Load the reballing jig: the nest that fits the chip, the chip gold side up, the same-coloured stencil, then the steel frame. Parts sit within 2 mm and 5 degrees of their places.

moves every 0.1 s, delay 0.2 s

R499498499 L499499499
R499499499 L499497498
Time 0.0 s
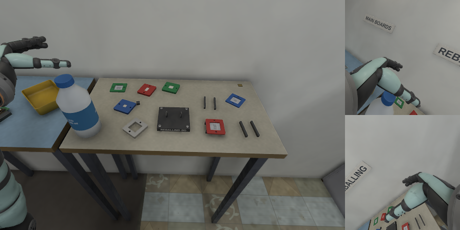C545 R597522328411516542545529584081t513490603i518589604m503590605e642563242 L444541336561519577576517437081t513510603i518411604m503411605e422608268

Re500499499 L499494498e504497500
Re499498497 L499491498e507494499
R499499498e499496496 L499488498e507491497
Re499496495 L499486497e507488496
Re499494494 L499483498e507485495
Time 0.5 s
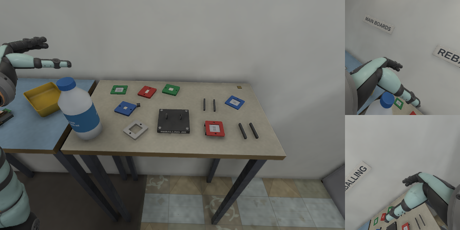C545 R596524329411516542545529584081t513490603i518589604m503590605e642565242 L444541337561519577575516436081t513510603i518411604m503411605e423609269

Re498494493 L499482499e507483495
Re498494493 L499481499e507482495
Re497493493 L499480499e507481495
Re497493493 L499479499e507480495
Re496494493 L499479499e507480495
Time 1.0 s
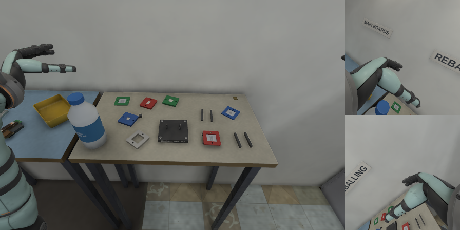C543 R596535334411515542545529584081t513490603i518589604m503590605e640573244 L443542341561519577575517437081t513510603i518411604m503411605e426610273

Re496494494 L499480499e507481495
Re496494494 L498481499e507482496
Re496495495 L498483499e507484497
R499498499e496496496 L499485499e507486498
Re497496497 L499488499e506489498
